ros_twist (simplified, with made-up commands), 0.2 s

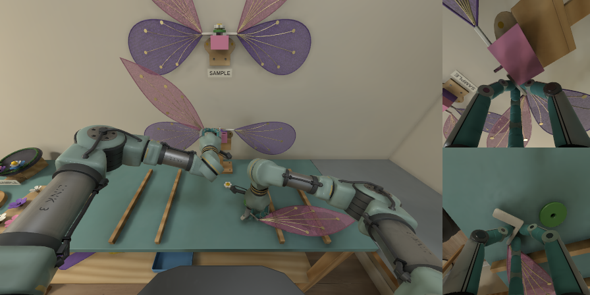R 453 -132 29, -1 0 -100, 65 -76 0, 15, tips 0 -15 146, 13 7 147, -14 8 147. L 700 46 273, 100 4 -1, -1 8 -100, 5, tips 0 15 146, 6 -6 146, -7 -6 147. Base. Head 0 34. Camera 115 -1 594, 82 0 -57, 0 -100 0

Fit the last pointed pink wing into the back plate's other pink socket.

right_twist: {linear: {x: -0.003, y: -0.003, z: -0.002}, angular: {x: 0.00, y: -0.04, z: -0.06}}
right_gripper: {position: 0.005}
right_thumb: {thumb_x: 0.000, thumb_y: 0.023, thumb_z: 0.000}
right_index: {index_x: -0.021, index_y: -0.012, index_z: 0.001}
right_middle: {middle_x: 0.022, middle_y: -0.007, middle_z: 0.001}
left_twist: {linear: {x: 0.000, y: 0.000, z: 0.000}, angular: {x: 0.00, y: 0.00, z: 0.00}}
left_gripper: {position: 0.010}
left_thumb: {thumb_x: 0.000, thumb_y: 0.014, thumb_z: 0.002}
left_index: {index_x: 0.015, index_y: -0.007, index_z: 0.000}
left_middle: {middle_x: -0.013, middle_y: -0.008, middle_z: 0.000}
cmd_vel: {linear: {x: 0.000, y: 0.000}, angular: {z: 0.00}}
head: {pan: 0.00, tilt: 0.00}
